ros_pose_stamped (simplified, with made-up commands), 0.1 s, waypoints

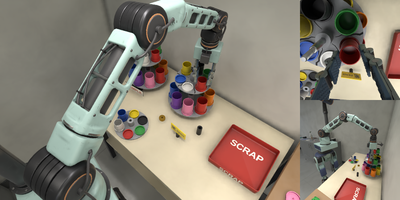R 643 166 233, -1 0 -100, 52 -85 0, 41. Base. Camera 114 -249 905, 33 53 -78, 81 -58 -6
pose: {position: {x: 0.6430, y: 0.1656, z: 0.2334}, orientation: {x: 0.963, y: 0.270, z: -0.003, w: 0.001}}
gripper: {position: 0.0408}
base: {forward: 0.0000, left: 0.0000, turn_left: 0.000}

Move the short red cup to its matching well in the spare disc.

pose: {position: {x: 0.6360, y: 0.1674, z: 0.2524}, orientation: {x: 0.962, y: 0.273, z: -0.002, w: 0.001}}
gripper: {position: 0.0389}
base: {forward: 0.0007, left: 0.0007, turn_left: 0.000}
